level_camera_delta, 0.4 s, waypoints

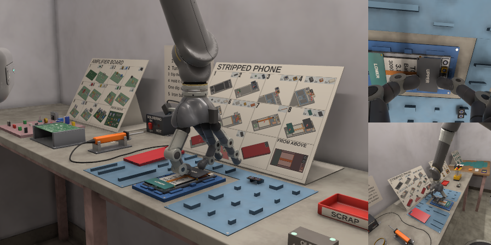R 25 282 881, 1 100 0, 72 0 69, 28, tips 0 -29 158, 30 118 162, 0 22 160, -30 118 163. Base. Camera 308, 0 19 98, 100 0 0

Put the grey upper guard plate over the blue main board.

R500502500500500500502t500501500i500506495m500504500r500507494 B499500500
